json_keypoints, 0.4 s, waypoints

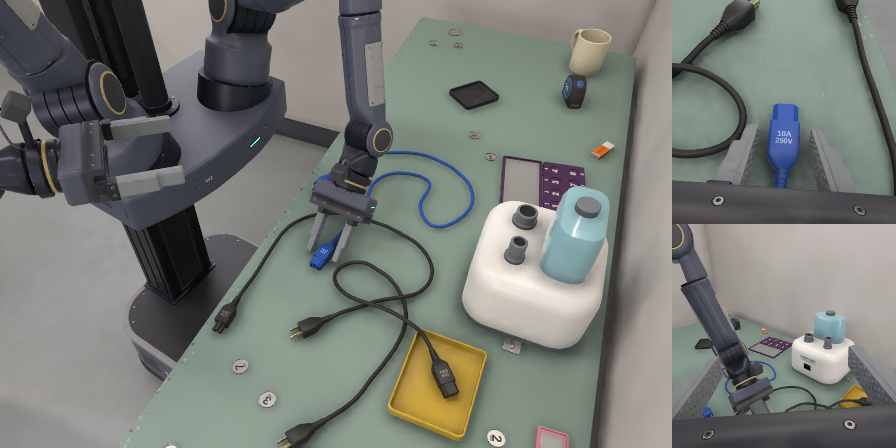R 342 -264 354, 60 80 -7, 80 -59 8, 110. L 433 -60 17, 3 -70 -71, -100 -4 -1, 44. Camera 814 -590 782, -38 57 -73, 83 55 -1
{"right": {"points": [270.2, -359.8, 362.8, 289.8, -225.4, 349.4, 394.0, -302.5, 359.4]}, "left": {"points": [429.4, 24.2, 102.5, 401.5, -61.6, 17.2, 465.3, -59.0, 17.6]}}

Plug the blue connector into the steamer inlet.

{"right": {"points": [270.3, -359.8, 362.7, 289.9, -225.4, 349.3, 394.1, -302.5, 359.4]}, "left": {"points": [429.6, 24.2, 103.2, 421.7, -60.8, 18.0, 445.6, -59.8, 18.2]}}
